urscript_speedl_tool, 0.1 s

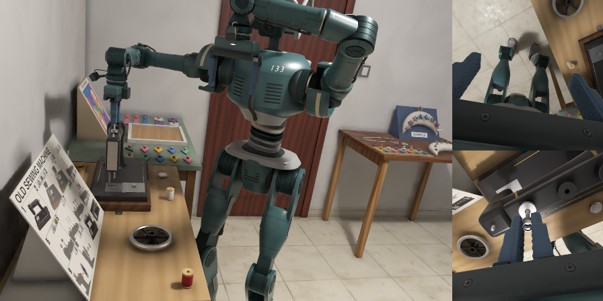R -338 359 1268, 0 100 0, 5 0 100, 11. L 35 155 1006, 0 100 0, -89 0 46, 110. Base. Camera 641, 4 32 95, 99 -13 0

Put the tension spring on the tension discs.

speedl(in_tool([0.001, 0.001, 0.020, 0.00, 0.00, 0.00]), a=5) # right
rq_move(255) # right
speedl(in_tool([0.000, 0.000, 0.000, 0.00, 0.00, 0.00]), a=5) # left
rq_move(0) # left
set_base([0.000, 0.000, 0.00])
